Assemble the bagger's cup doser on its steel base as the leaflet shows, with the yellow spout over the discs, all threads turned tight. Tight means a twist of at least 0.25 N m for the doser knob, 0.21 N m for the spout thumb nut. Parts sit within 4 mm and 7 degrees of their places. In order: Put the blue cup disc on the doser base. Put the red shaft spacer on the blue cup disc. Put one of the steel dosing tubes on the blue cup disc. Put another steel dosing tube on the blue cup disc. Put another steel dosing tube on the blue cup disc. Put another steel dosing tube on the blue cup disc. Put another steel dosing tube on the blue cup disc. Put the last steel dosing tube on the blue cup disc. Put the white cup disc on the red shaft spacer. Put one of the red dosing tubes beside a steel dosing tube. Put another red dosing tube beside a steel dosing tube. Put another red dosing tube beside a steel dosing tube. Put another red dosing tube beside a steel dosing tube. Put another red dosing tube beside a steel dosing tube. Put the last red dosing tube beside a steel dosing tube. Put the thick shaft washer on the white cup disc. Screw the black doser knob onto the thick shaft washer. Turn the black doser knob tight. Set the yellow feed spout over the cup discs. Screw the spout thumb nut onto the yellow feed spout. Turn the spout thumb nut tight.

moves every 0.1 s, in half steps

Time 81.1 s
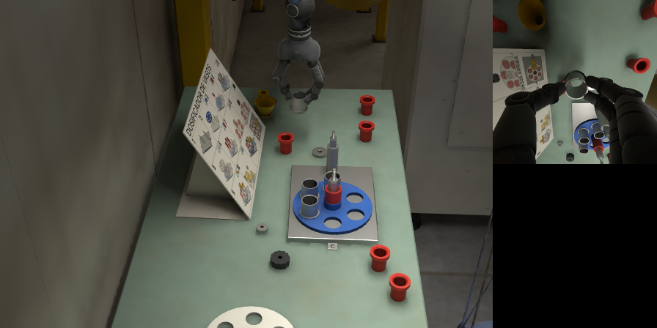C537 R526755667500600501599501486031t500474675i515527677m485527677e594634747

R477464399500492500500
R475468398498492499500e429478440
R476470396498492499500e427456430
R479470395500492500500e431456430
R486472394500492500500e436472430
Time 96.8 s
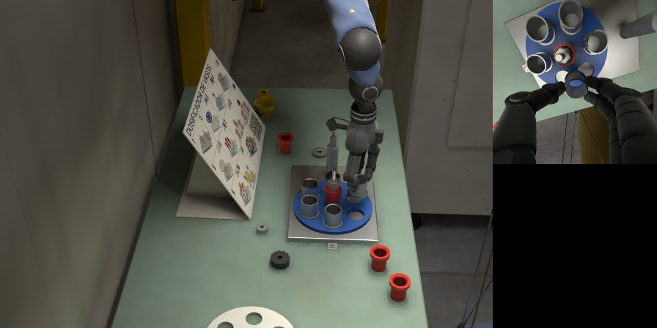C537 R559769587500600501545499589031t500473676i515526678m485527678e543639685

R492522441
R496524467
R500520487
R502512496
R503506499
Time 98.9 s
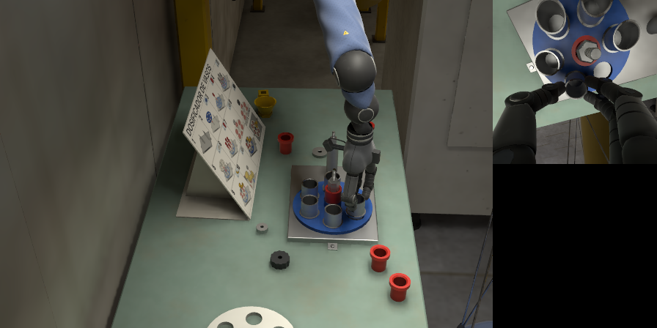C537 R557777580501600501544499590031t500473676i515526678m485527678e539647676

R501506498
R501506498
R501504498
R501502498
hold
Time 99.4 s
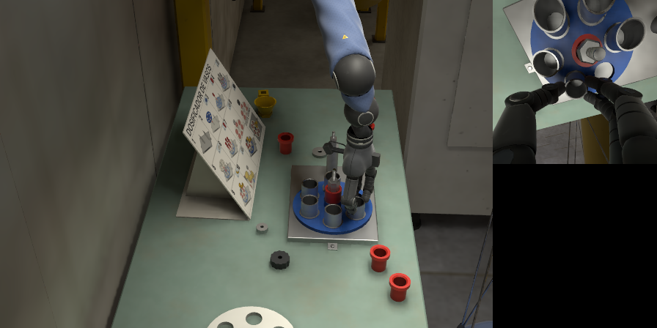C537 R557779580501600501544499590031t500473676i515526678m485527678e539648676

R503500499
hold
hold
R501498498
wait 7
Rt500515495i500487496m500487496
R503500499500502500500t500504499i500496499m500496499
Rt500499500i500501500m500501500
R503500499500502500500t500498500i500502500m500502500
Rt500497500i500503500m500503500
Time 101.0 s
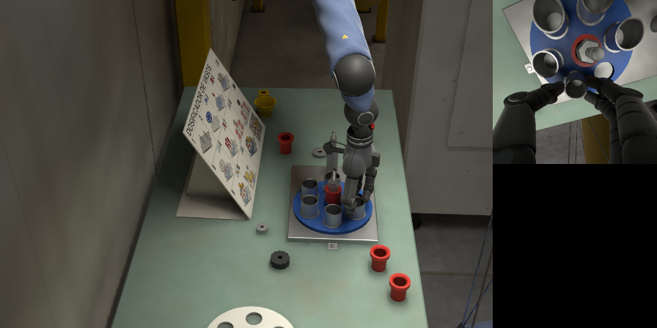C537 R557779580501600501545499589035t500470676i515528678m485528678e539648676

R502496496500502500500t500497500i500504500m500504500
R502478496500500500500t500497500
R502456501500498500500i500503500
R499432513i500502500
R497418530500498500500t500499500m500501500
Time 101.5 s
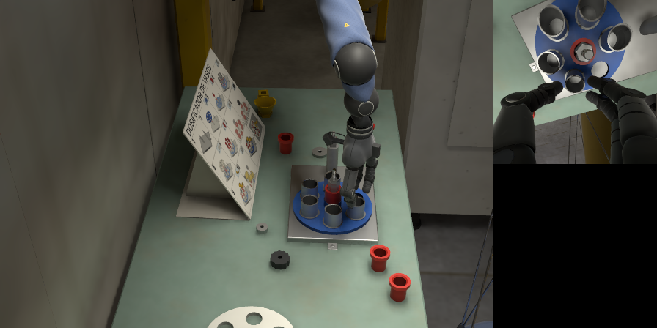C537 R557771582501600501545499589043t500467676i515532678m485532678e540643679

R490422555i500501500e533438571
R484436576e545444592
R482450591
R479460596
R478470598t500499500
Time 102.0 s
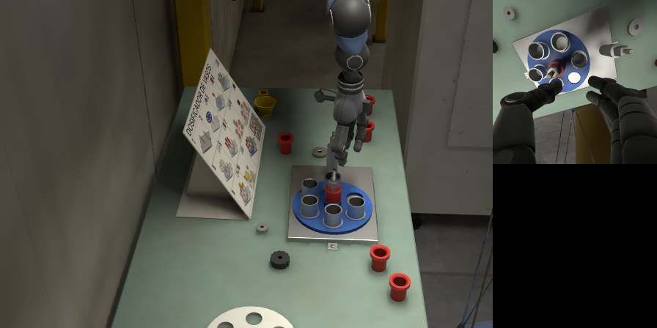C537 R552755603501600500544500590044t500466676i515533678m485533678e553629703

R477474600502500501500e570482599
R477480600e573486594
R476484599e574494588
R475488601e578500588
R475490601e576504578
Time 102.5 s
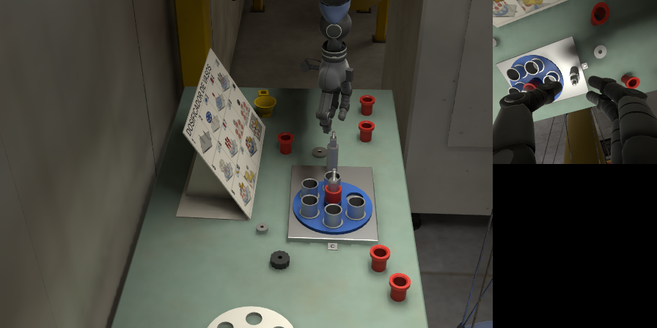C537 R545750632501600500544500590045t500465676i515533678m485533678e573626728

R472492602e575506571
R468496600e570506562
R467498597e567510556
R463498598e563508549
R459500596e554512541
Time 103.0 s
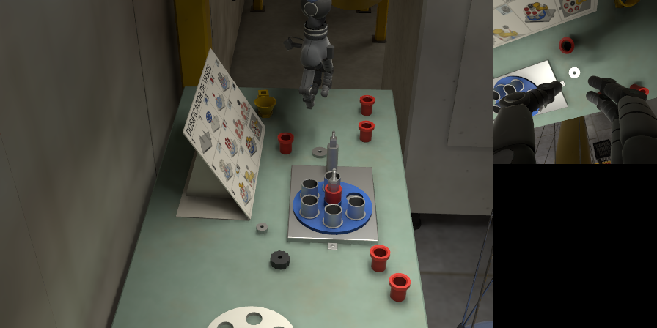C537 R536749660501600500544500590045t500465676i515533678m485533678e592628744

R456504594e547512536
R450506592e535510525
R448506588e526508519
R440506585501500503500e514506509
R436508580
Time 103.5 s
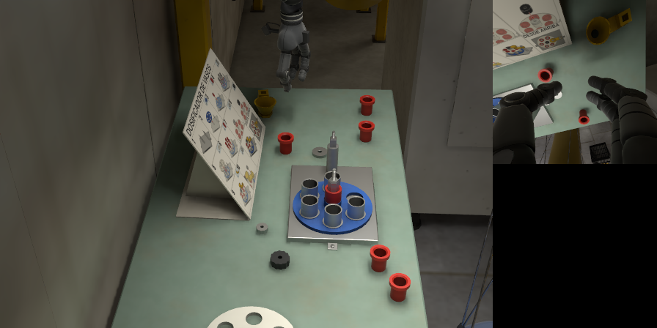C537 R522752685501600500544500590045t500465676i515533678m485533678e601630750

R429510577
R425512571
R421514565
R416514560e453504469
R412516556
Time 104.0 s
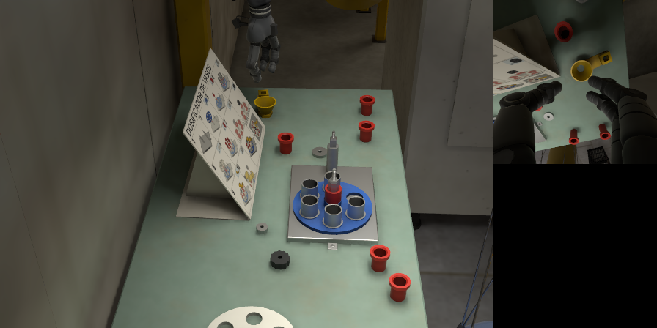C537 R500756706501600499544500590045t500465676i515533678m485533678e594631746

R410518551
R409522548
R408522545
R410526542
R409530539
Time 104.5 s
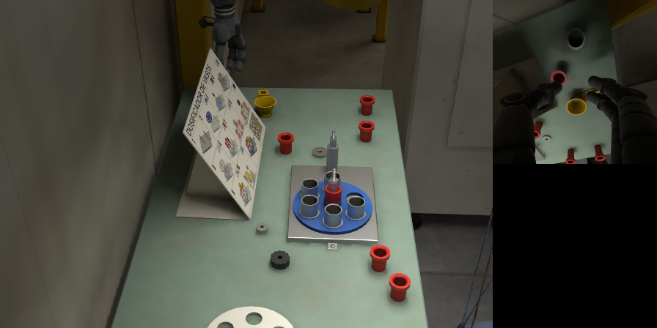C537 R475763720501600499544500590045t500465676i515533678m485533678e576636733

R414536533
R425540527
R450538516
R472530507
R490520502
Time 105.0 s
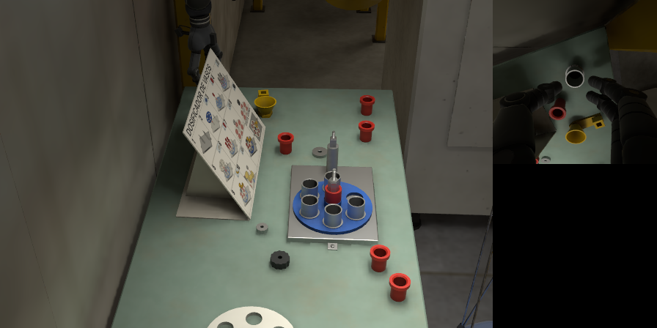C537 R458773727501600499544500590045t500465676i515533678m485533678e561646717

R499514497
R502508496
R502504496
R502500496
hold
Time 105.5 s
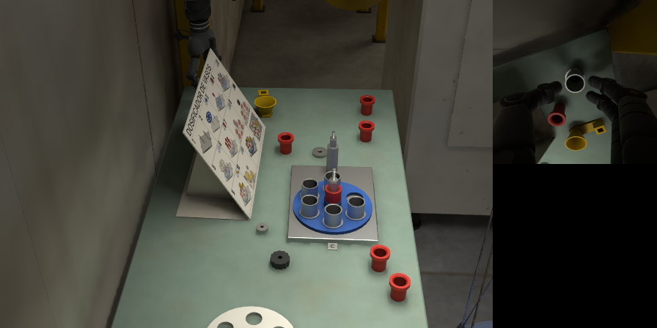C537 R457776727500600500544500590045t500465676i515533678m485533678e560648716

hold
hold
R504496497
hold
R504496495
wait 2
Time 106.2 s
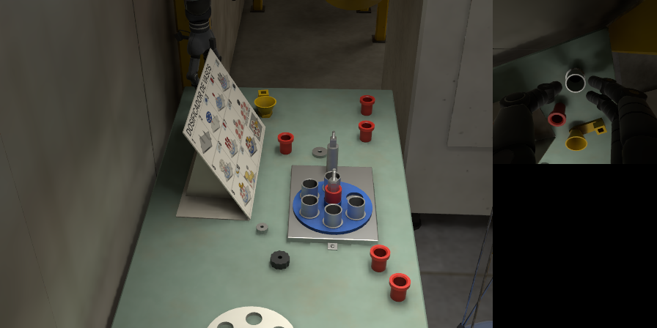C537 R457776727500600500544500590045t500465676i515533678m485533678e561648716

R504508495t500498500i500502500m500502500
R504520495
R504524497i500502500m500502500
R503518499
R504512497
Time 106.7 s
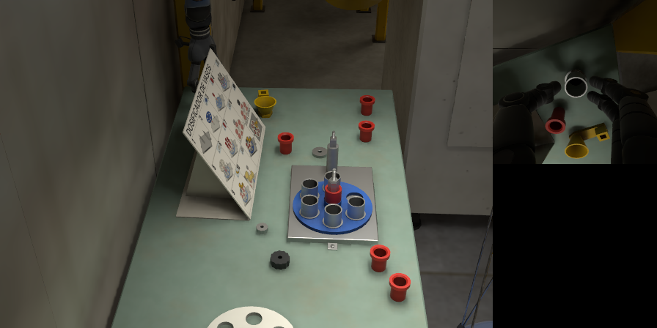C537 R457782727500600500544500590049t500463676i515535678m485535678e560651715

R505508498
R504502497
R504498497
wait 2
Rt500503500i500496500m500496500
Rt500511500i500489500m500489500
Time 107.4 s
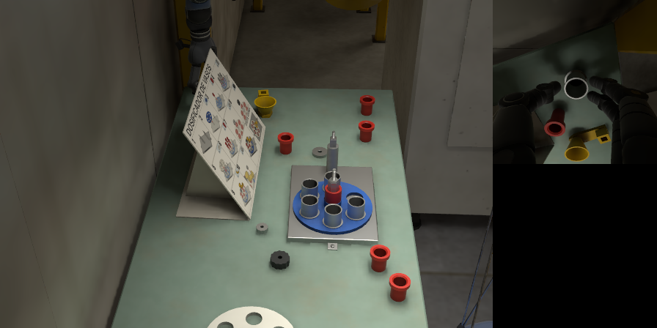C537 R457783727500600500544500590048t500464676i515534678m485534678e560652715

Rt500511500i500489500
Rt500506499i500495499m500496499
Rt500512496i500490497m500491497
Rt500522491i500483494m500484494
R504492497t500523491i500482494m500483494
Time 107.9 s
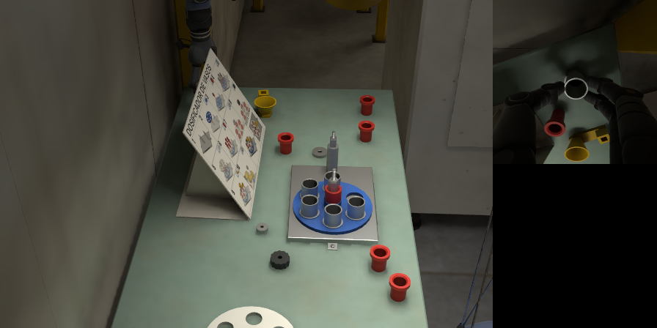C537 R457783727500600500544500590032t500472676i515527678m485526677e560653715

R509474495t500525490i500479493m500480494
R517456492
R543442483500502500500e530458536
R569434471
R585436465500502500500
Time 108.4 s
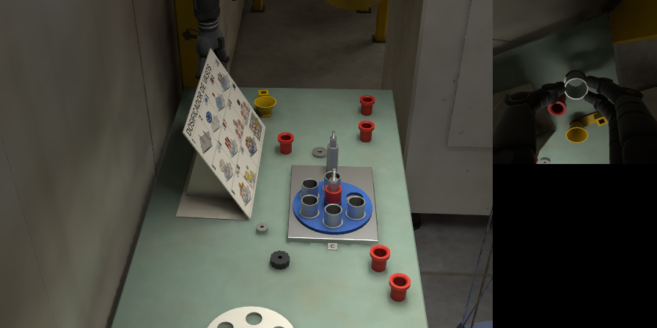C537 R466772723500600500545500589031t500473675i515527678m485526678e569642726

R591444461498504499500
R592450455
R593454453
R591456448499502497500
R591456443e553486538
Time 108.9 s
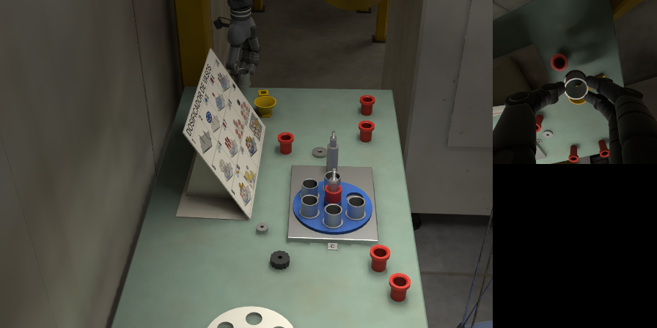C537 R490760712499600501547500588031t500473675i515527678m485526678e589634743

R590458441499502497500e545486530
R587460437e541488526
R582462428499502497500e531492519
R578464424e521494512
R572466417497502496500t500523491i500480493e511492505
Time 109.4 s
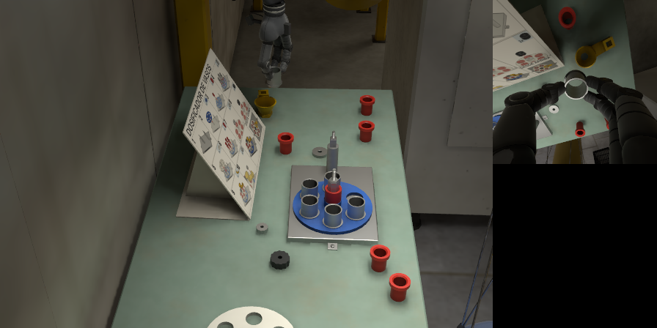C537 R513750694498600501549500587031t500473675i515527678m485526678e601630750

R569470415
R562470410499502497500
R560472405
R556476400e473490483
R552480399499502497500e462488473
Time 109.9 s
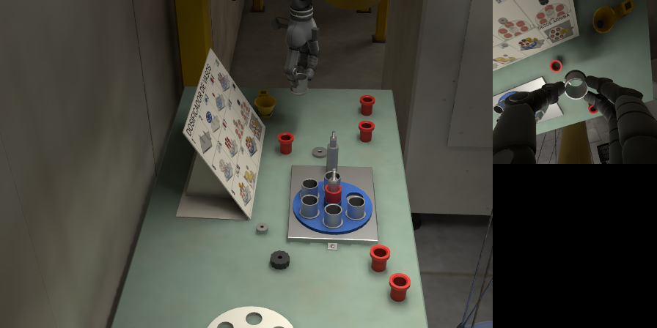C537 R530743670499600501550500587031t500473675i515527678m485526678e598627748

R547484396e452470462
R545486395e448460456
R543488394e446468455
R543494394498502499500e442480449
R543500394
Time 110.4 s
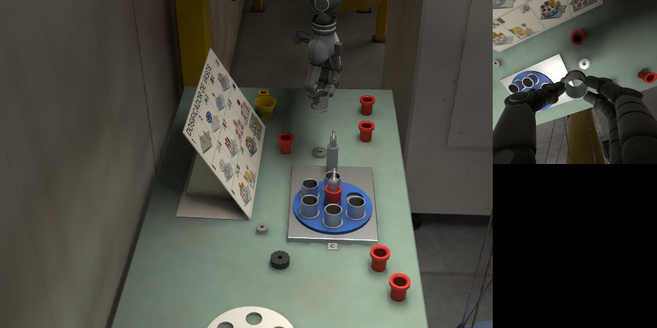C537 R541740642499600501551500586031t500473675i515527678m485526678e582618735

R541506393
R540514395
R540520397e430506423
R541532400
R538542405500502500500
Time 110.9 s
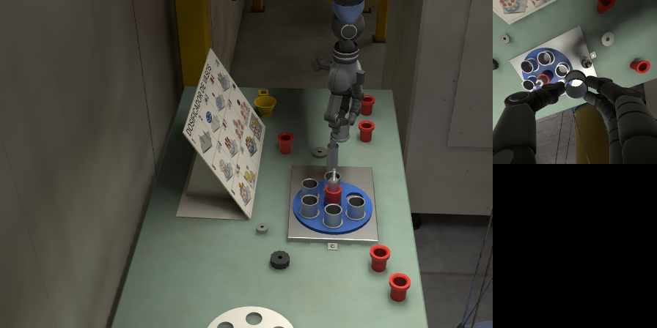C537 R552746614499600501552500586031t500473675i515527678m485526678e561619713

R535560417
R529572430e448560436
R521582450e462566454
R515584467
R510570483e489576490
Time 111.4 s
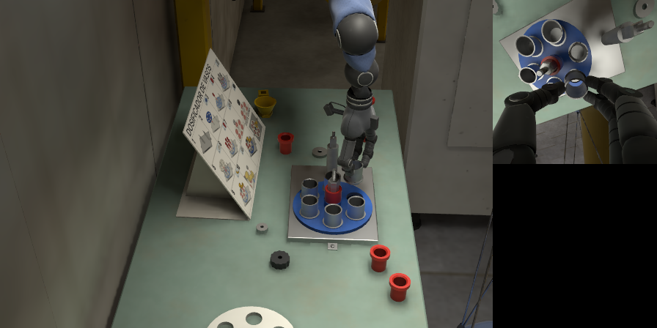C537 R558767597500600501552499585031t500473675i515527678m485526678e547635693

R505548494e499564506
R503528499e504538511
R503516499e503520508
R504508497e501512507
R502502496e501506507
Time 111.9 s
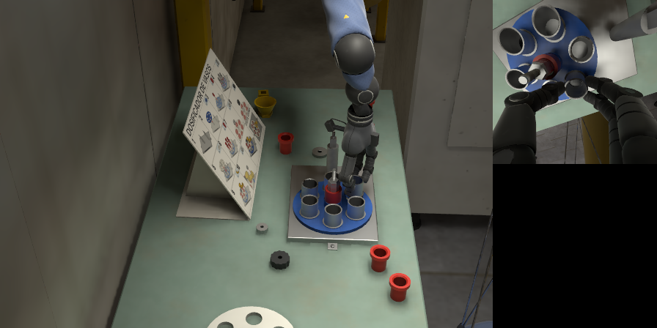C537 R558776596499600500552500585031t500473675i515527678m485526678e546645693

Re501504507
hold
R503498499
hold
hold
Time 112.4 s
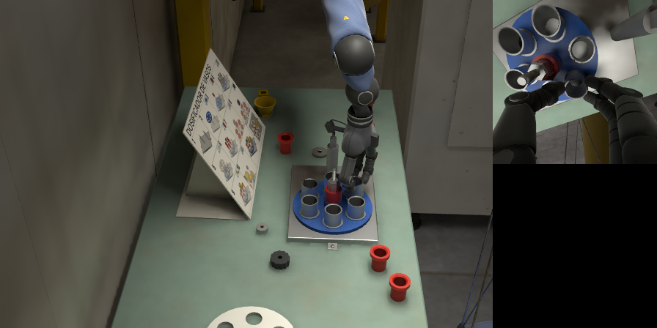C537 R558776596499600500552500585031t500473675i515527678m485526678e546645693

hold
hold
R501498498
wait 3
R503496499
R504498500501500498500
R506500501
R505504498499500497500
R504504497
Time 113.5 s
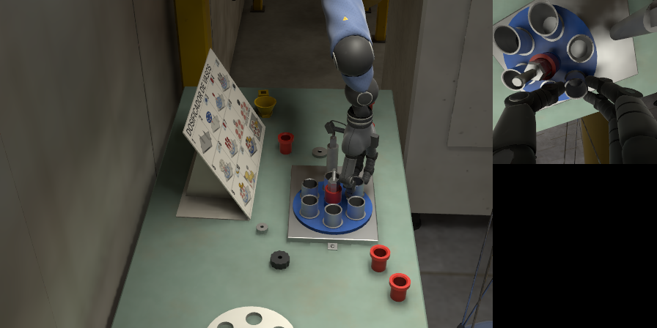C537 R559777597501600500552499585031t500473675i515527678m485526678e546646694

R501504498
R501506498
R501506498
R502504496
R502502496
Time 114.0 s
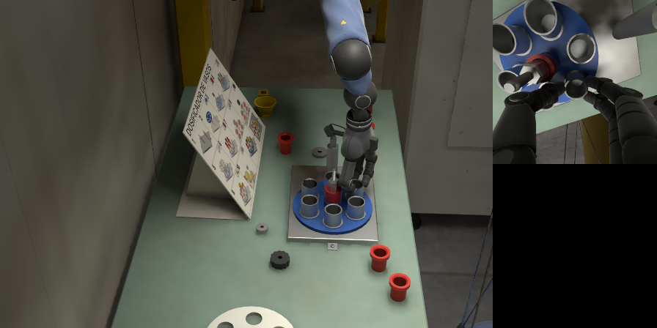C537 R559779597501600500552499585031t500473675i515527678m485526678e546648694

R503500499
hold
hold
hold
R501500498t500512496i500490497m500490497
R501500498502502501500t500501500i500499500m500499500
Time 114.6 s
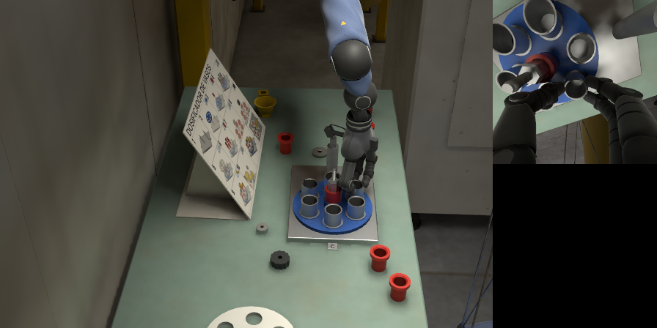C537 R559780597501600500552499585031t500472676i515527678m485526678e546648694

Rt500499500i500501500m500501500
R501498498500502500500t500498500i500503500m500503500
Rt500497500i500504500m500504500
R503496499500502500500t500497500
R504484497499500502500
